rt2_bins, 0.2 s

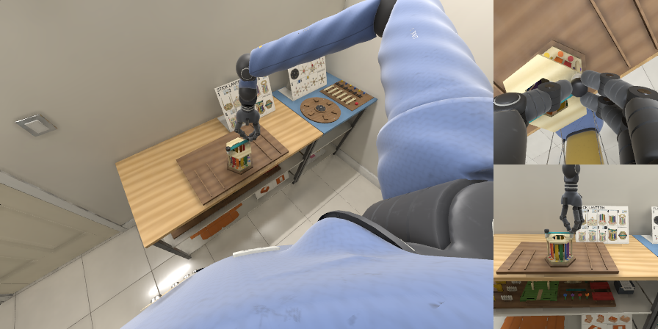R 734 -255 210, 1 0 -100, -41 -91 0, 10, tips 0 -16 175, 15 15 178, -15 17 178. Base. Head -20 55. Camera 126 -31 886, 53 -19 -82, -34 -94 0

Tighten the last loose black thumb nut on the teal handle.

0 128 128 128 129 128 100 255 128 128 128 128 128 128 128 128 128 128 128 128 128 128
